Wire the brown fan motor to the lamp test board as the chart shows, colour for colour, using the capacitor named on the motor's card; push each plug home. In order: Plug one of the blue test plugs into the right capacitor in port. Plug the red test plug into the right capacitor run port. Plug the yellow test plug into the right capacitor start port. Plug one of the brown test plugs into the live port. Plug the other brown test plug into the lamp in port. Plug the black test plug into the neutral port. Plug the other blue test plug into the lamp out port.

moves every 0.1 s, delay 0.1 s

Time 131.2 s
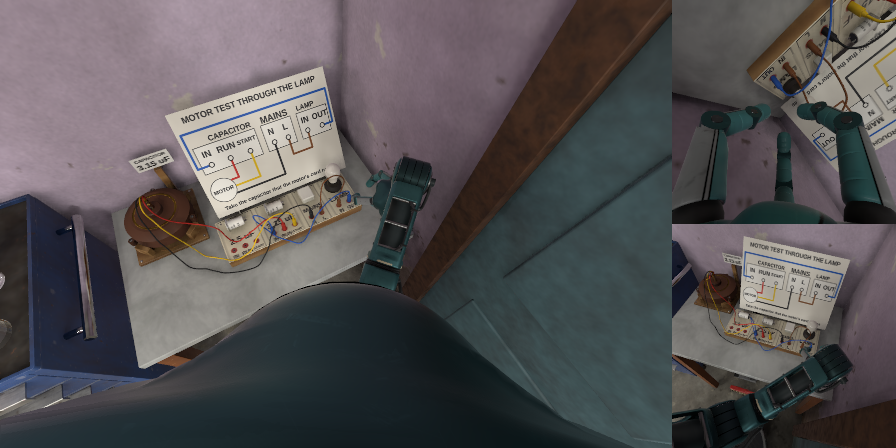C561 R520668367456569557442429541038t500473652i523513652m477514652e513637282

hold
hold
hold
hold
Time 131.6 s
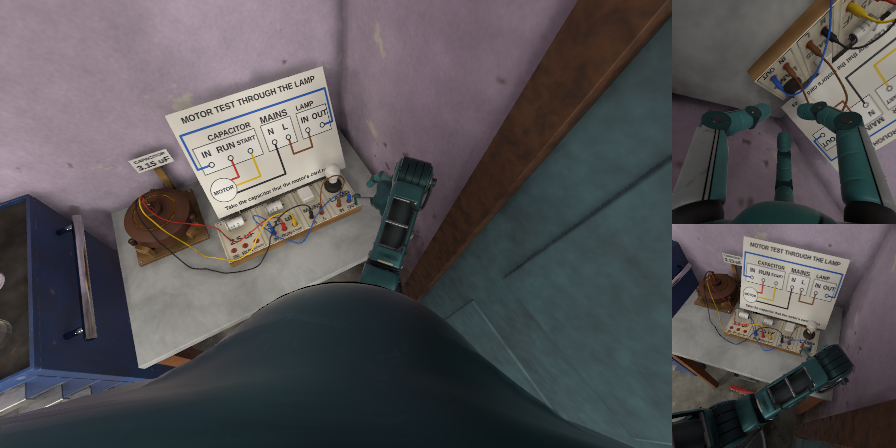C561 R520668366456569557442429541038t500473653i523513652m476514653e513637282

hold
hold
hold
hold
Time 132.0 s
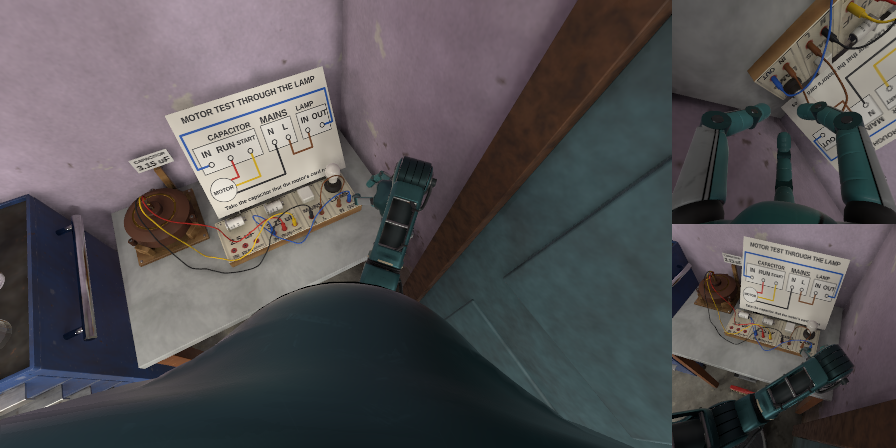C561 R520668366456569557442429541038t500473653i523513652m476514653e513637282

done
